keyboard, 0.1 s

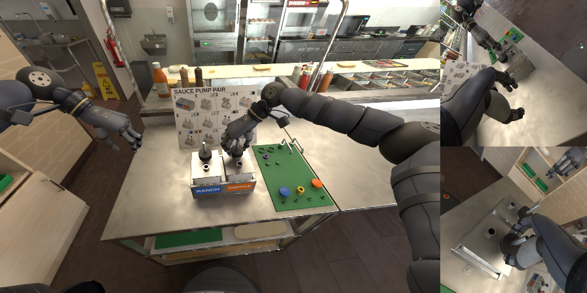R 63 396 380, 1 100 0, -97 1 -24, 41, tips 14 19 124, 24 76 125, 6 75 125, -10 40 62, -21 40 56. L -300 330 326, 0 100 -1, -100 0 -4, 44, tips 15 -17 124, 23 -76 126, 6 -77 125, -10 -40 66, -21 -39 59. Base. Camera 561, 0 71 71, 100 0 0

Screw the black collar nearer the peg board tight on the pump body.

R> e10 x15 ring 0 0 -1 L> x1
